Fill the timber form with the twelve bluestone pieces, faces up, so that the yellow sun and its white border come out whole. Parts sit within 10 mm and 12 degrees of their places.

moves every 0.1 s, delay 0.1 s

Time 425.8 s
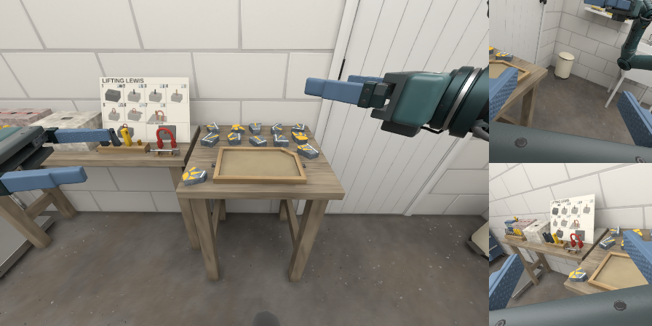C536 R535520329436507577577511563110e613575274 L445540314595509529529497404110e396599259 E505536

hold
R500498500 L500498500
R500493500e500493500 L500493500e500493500
R500487500e500486499 L500487500e501486499
R500481500e500481499 L500481500e501481499
R500476500e500477502 L500476500e499477501
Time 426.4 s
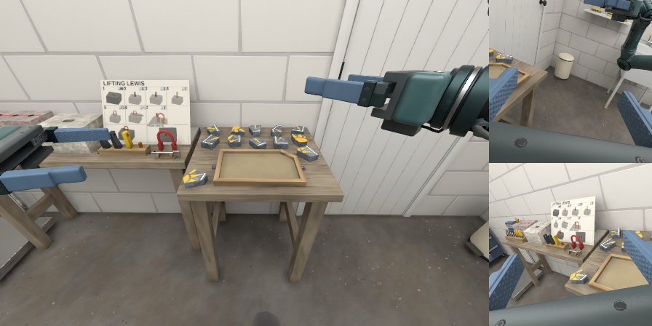C536 R535519329436507577577511563110e613576274 L445540314595509529529497404110e396600259 E505536

R500473500e499474504 L500474500e497475503
R500476500e500477502 L500476500e498477502
R500480500e500479500 L500479500e500479500
R500481500e500480499 L500480500e501480499
R500478500e500479500 L500479500e500479500
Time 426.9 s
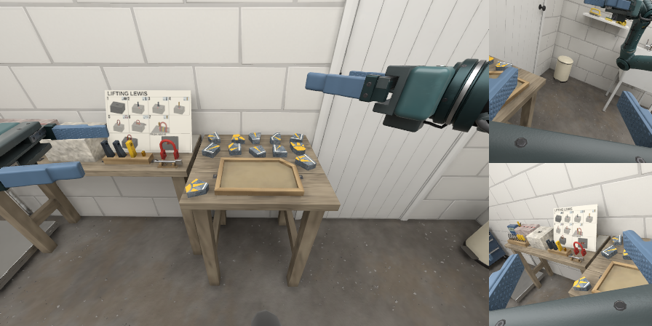C536 R535518329436507577577511563110e613575275 L445539314595509529529497404110e395599260 E505536

R500478500e500479500 L500479500e500479500
R500479500e500479500 L500479500e500479500
R500480500e500479500 L500479500e500480500
R500481500e500480499 L500480500e500481500
R500480500e500481499 L500481500e501481500
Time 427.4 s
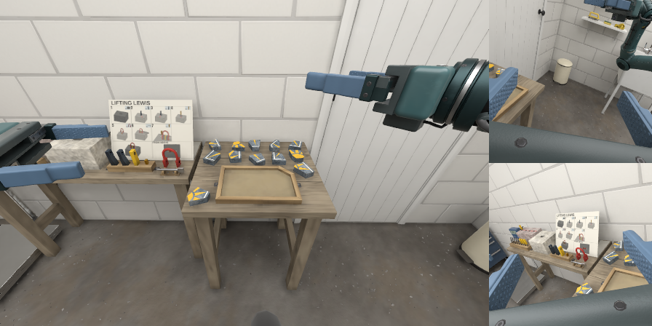C536 R535518329436507577577511563110e613575275 L445539314595509529529497404110e395599260 E505536

R500481500e500481499 L500482500e502481498
R500486500e501484495 L500486500e503483496
R500493500e501492496 L500492500e503491497
hold
L500500500
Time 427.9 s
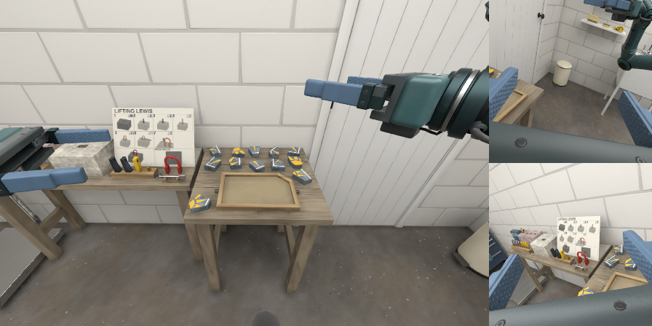C536 R535520329436507577577511563110e613576273 L445541314595509529529497404110e396600259 E505536

R500499500
hold
hold
B502499503
B509496511
B518491523
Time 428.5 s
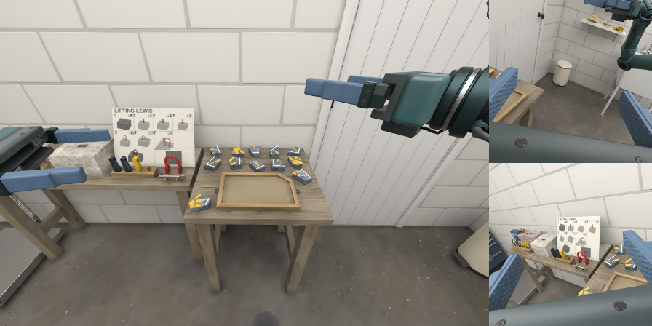C536 R535520329436507577577511563110e613575274 L445540314595509529529497404110e397600259 E505536

B528486536
B536482546
B544479556
B550477564
B555475570
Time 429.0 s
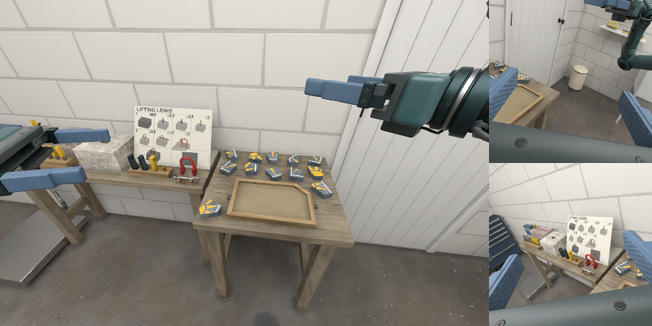C536 R535520329436507577577511563110e613575274 L445540314595509529529497404110e396600259 E505536

B558474574
B559474576
B559474575
B558475573
B555476570
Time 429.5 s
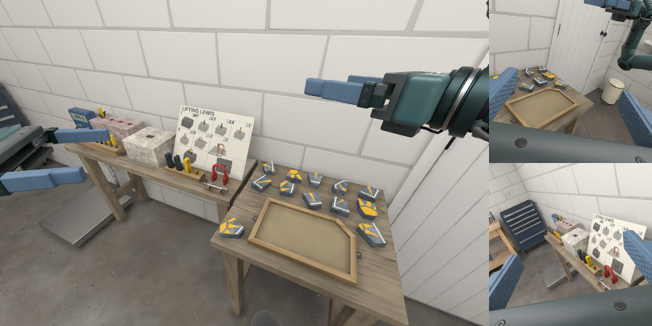C536 R535520329436507577577511563110e613575274 L445540314595509529529497404110e396600259 E505536

B550477564
B544479556
B536483547
B528487537
B518491525
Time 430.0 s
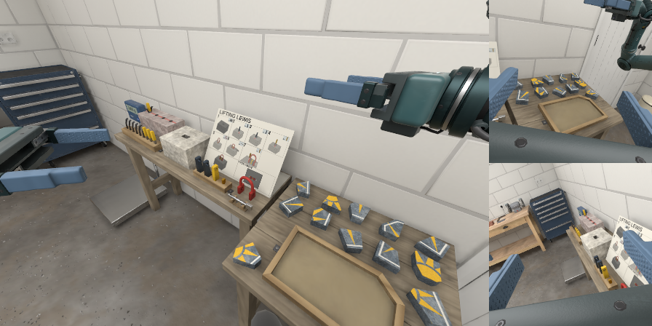C536 R535520329436507577577511563110e613575273 L445540314595509529529497404110e396599259 E505536

B509495512
hold
hold
hold
hold
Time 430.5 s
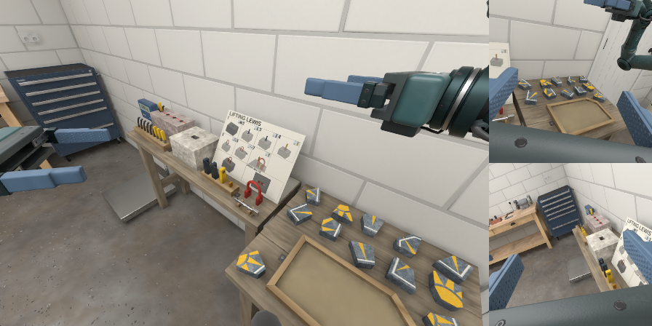C536 R535520329436507577577511563110e613575274 L445540314595509529529497404110e396600259 E505536

hold
E490502
E464506
E431511
E402516
E388518
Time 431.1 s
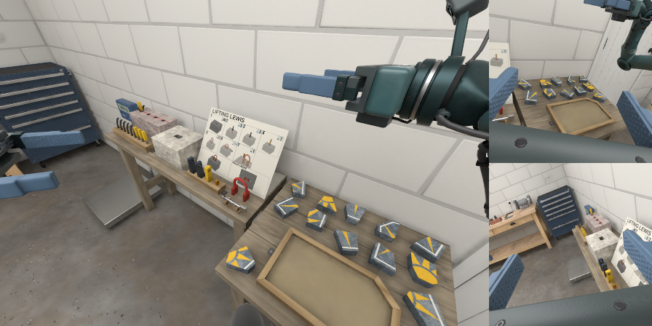C537 R522519333427507568568511572110e607575287 L435540306591509541541497409110e394599246 E498537

E394517
E419513
hold
hold
hold
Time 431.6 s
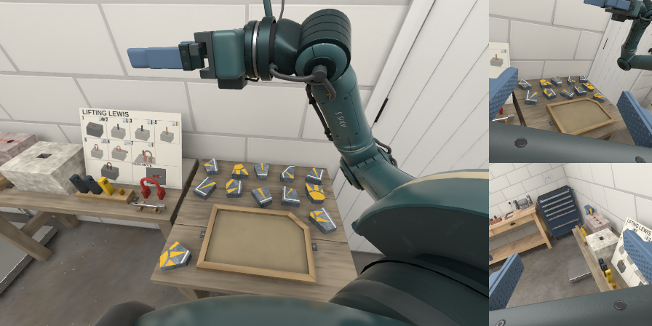C542 R470518331403507525526511596110e566573331 L406538266560509579580497440110e399597193 E469542

hold
hold
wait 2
R499511504500501497489
R498524510499503494500
R498535515498504491500
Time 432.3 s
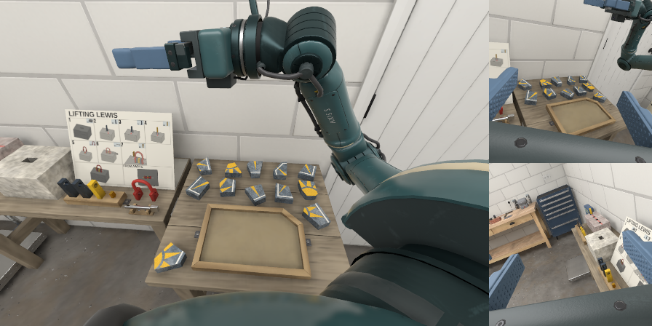C542 R467519330403509523524510597105e564573332 L405538264559509581581497441110e399597190 E468542

R497543518498505489500
R497548519497506487500
R497551520497506487500
R497552521497506487500
R497551521497506487500
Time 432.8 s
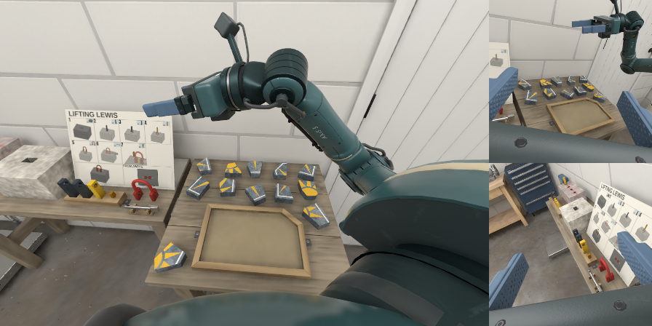C542 R466543340410530531535509593099e569578328 L405538264559509581581497441110e399597190 E468542

R496550521496506487500
R496550521495506487500
R497550521495506487500
R497550520495506487500
R497550520495506488500
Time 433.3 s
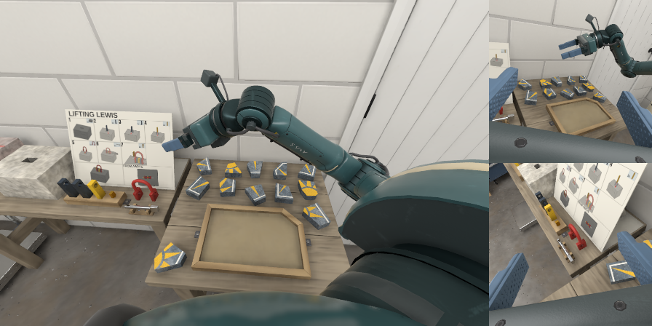C542 R464571352424553537547506588099e568582326 L405538264559509581581497441110e399597190 E468542

R496550520495506488500
R497550520494505488500
R497549520494505488500
R497549520494505489500
R496549520494505489500
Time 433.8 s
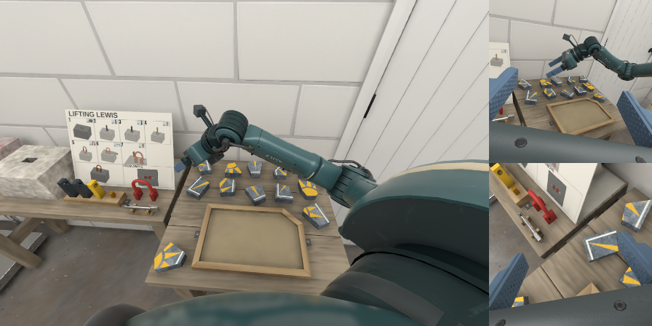C542 R462599363442573537557503582099e561586325 L405538264559509581581497442110e399597190 E468542

R496548520494506489500
R497547520493506489500
R497546519493505490500
R497543518493504491500
R498535514495503493500
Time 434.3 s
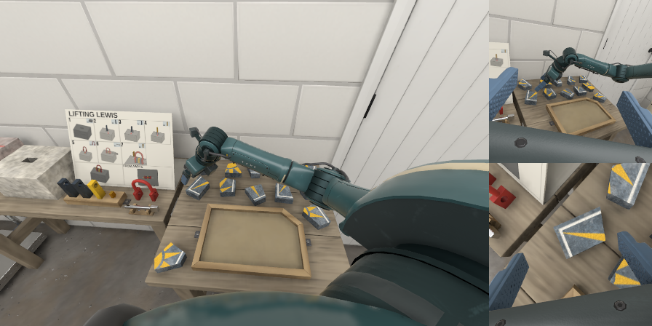C542 R460626374463587531565501576099e548588326 L405538264559509581581497442110e399597190 E468542

R499525510496503495500
R499513505498502497500
R499504502
hold
hold
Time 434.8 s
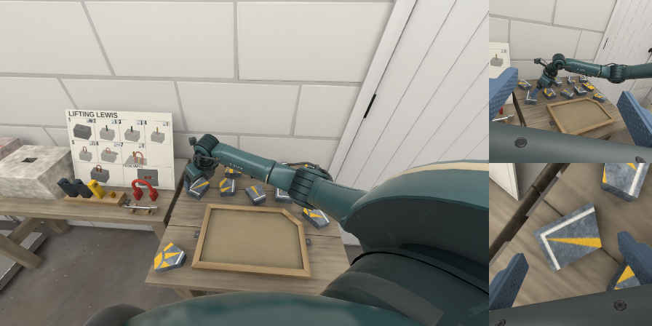C542 R459638378471592527568500573099e540587325 L405538264559509581581497441110e399597190 E468542

R498506500
R496513500500500499500
R495518500
R496518501500501499500
R499516500
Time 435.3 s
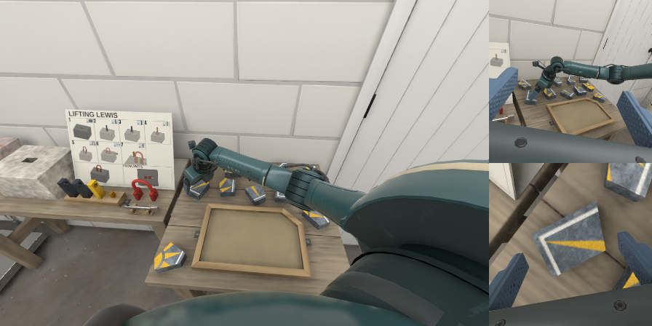C542 R458642378472592527568499573099e537588325 L405538264559509581581497441110e399597190 E468542

R499513500500500500491
R501510500
R500507500
R500504500
hold
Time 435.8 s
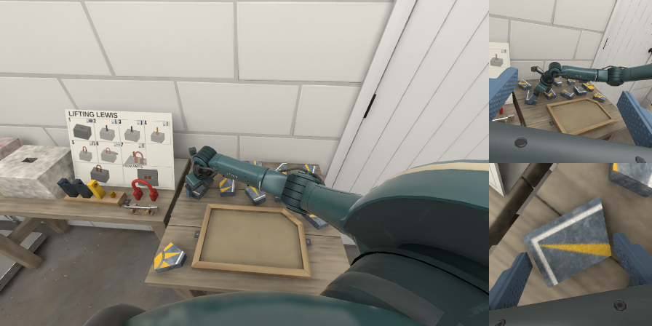C542 R458649379473592527568499573090e535589323 L405538264559509581581497441110e399597190 E468542

hold
R500500500500500500460
R500500500500500500460
R500500500500500500460
R500500500500500500460
R500500500500500500490
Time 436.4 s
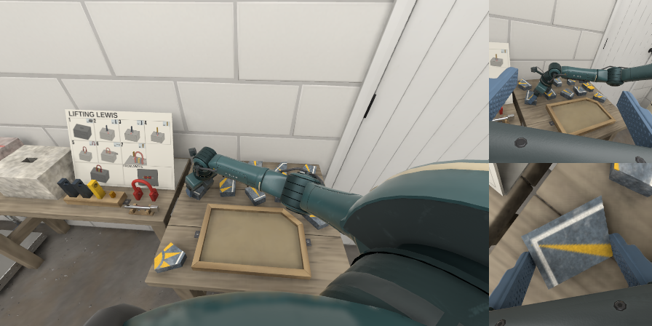C542 R458649378473592527568499573083e535589323 L405538264559509581581497441110e399597190 E468542

R500500500500500500490
R500500500500500500490
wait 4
R500490500
R501479498500501500500
R505468493500507501500
R511467485500514500500
R516474476500522500500
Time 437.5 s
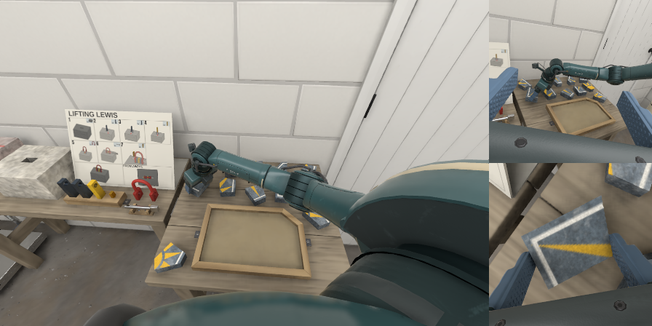C542 R459642377474593528572499570082e538588324 L405538264559509581581497441110e400597190 E468542

R521483471500528500500
R523492468500531500500e517504498
R523497467500531500500e515496504
R524500468500531500500e513493506
R523502468500531500500e509492506
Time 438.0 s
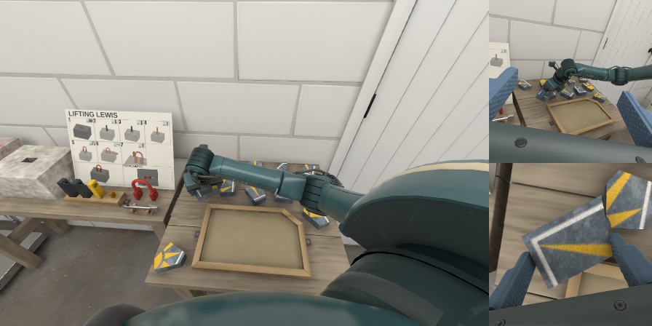C542 R469634362491592537596499527082e547590324 L405538264559509581581497441110e399597190 E468542

R522504469500529500500e505493505
R520504472500527500500e503496503
R517504477500523500500e501497503
R513503483500517499500e500497503
R507502490499509499500e500498502
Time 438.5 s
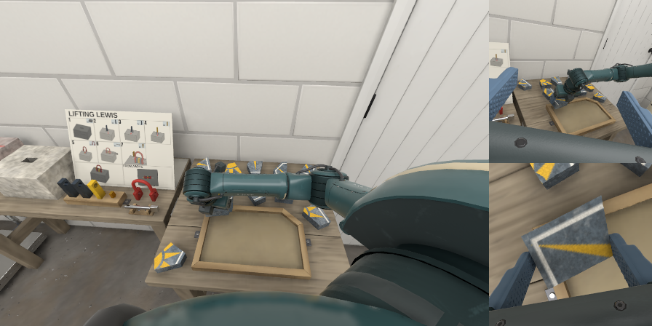C542 R480636346510592537597499476082e550587326 L405538264559509581581497441110e399597190 E468542

Re500499501
R500499500500500500500
R500499500
hold
R501501499501500500500
R502502498e501496502
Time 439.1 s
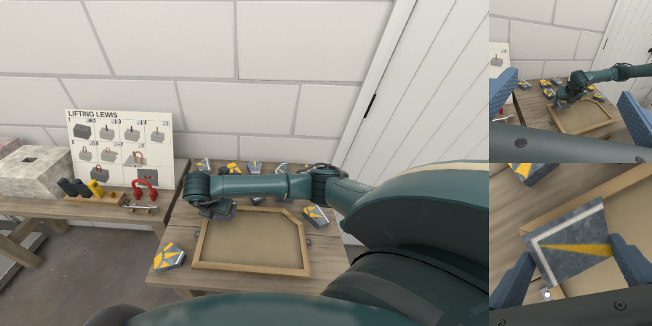C542 R482636344513593535595499468082e550587326 L405538264559509581581497441110e399597190 E468542

R502506498e501494504
R501509500e500496503
R500513500e499498501
R499512500e498498501
R497510502e495497502
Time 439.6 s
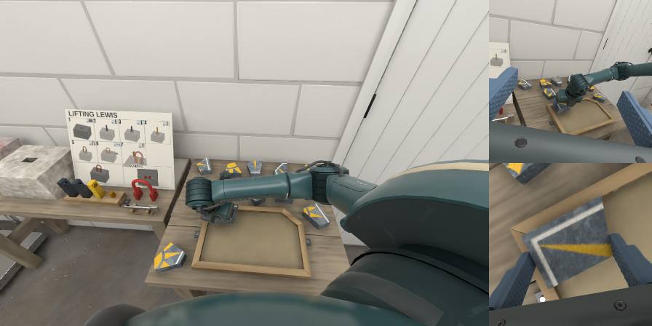C542 R483641343513592536595499468082e550585327 L405538264559509581581497441110e399597190 E468542

R495508505e494497503
R496505504e495498502
R499502501
hold
hold
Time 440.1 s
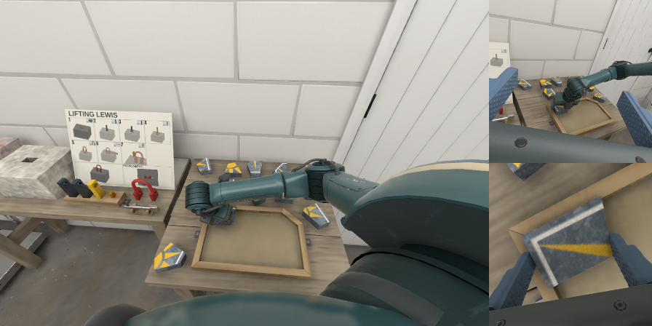C542 R482645345513592536595499468082e548584328 L405538264559509581581497441110e399597190 E468542

R500500500500500500510
R500500500500500500509
hold
hold
R500495500
